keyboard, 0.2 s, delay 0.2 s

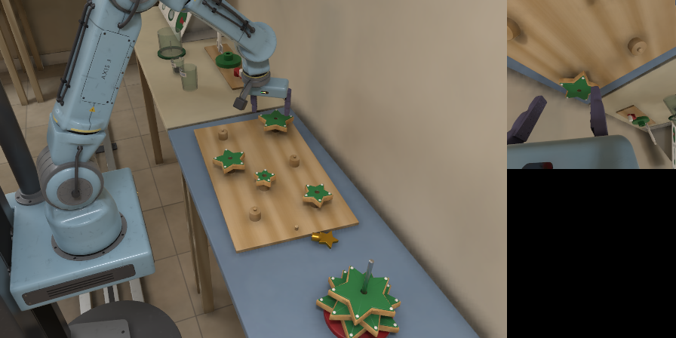R 8 602 980, 3 99 17, -98 -1 20, 72. Camera 719, 0 64 77, 100 0 0

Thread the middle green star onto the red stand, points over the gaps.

> d3 f13 w8 q3
